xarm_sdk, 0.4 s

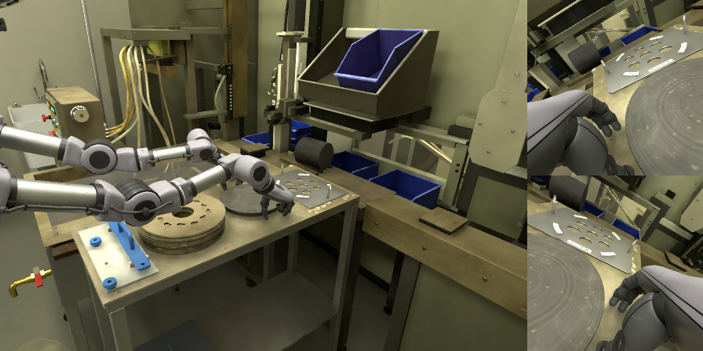R 774 -178 17, 4 14 -99, 99 -13 2, 49, tips 15 15 125, 23 78 125, 5 79 125, -11 40 66, -27 37 59. L 771 78 17, 4 -14 -99, -99 -14 -2, 49, tips 15 -15 124, 23 -79 125, 5 -79 125, -11 -40 66, -27 -38 59. Base. Camera 158 -920 578, 55 73 -41, 80 -60 2
right.set_servo_cartesian([774.0, -178.4, 17.1, 178.9, -8.1, 82.7])
right.set_gripper_position(432)
right.move_thumb(14.9, 14.8, 124.5)
right.move_index(23.3, 78.4, 125.4)
right.move_middle(5.0, 79.0, 125.1)
right.move_ring(-11.3, 39.9, 66.3)
right.move_little(-27.0, 37.3, 59.3)
left.set_servo_cartesian([771.3, 78.0, 17.2, -178.9, -8.1, -81.9])
left.set_gripper_position(436)
left.move_thumb(15.2, -14.8, 124.3)
left.move_index(23.4, -78.8, 125.5)
left.move_middle(5.0, -79.1, 125.1)
left.move_ring(-11.3, -39.6, 66.0)
left.move_little(-27.0, -37.6, 59.5)
base.move(0.0, 0.0, 0.0)

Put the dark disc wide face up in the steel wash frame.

right.set_servo_cartesian([774.3, -162.1, 18.1, 178.9, -8.1, 82.7])
right.set_gripper_position(433)
right.move_thumb(15.0, 14.6, 124.8)
right.move_index(23.3, 78.6, 125.5)
right.move_ring(-11.5, 39.9, 66.4)
right.move_little(-27.2, 37.2, 59.4)
left.set_servo_cartesian([770.2, 62.1, 17.5, -178.9, -8.1, -81.9])
left.set_gripper_position(438)
left.move_thumb(15.3, -15.2, 124.4)
left.move_index(23.3, -78.7, 125.5)
left.move_middle(5.0, -78.8, 125.2)
left.move_ring(-11.4, -39.6, 66.1)
left.move_little(-27.0, -37.5, 59.8)
base.move(0.0, -0.1, 0.0)
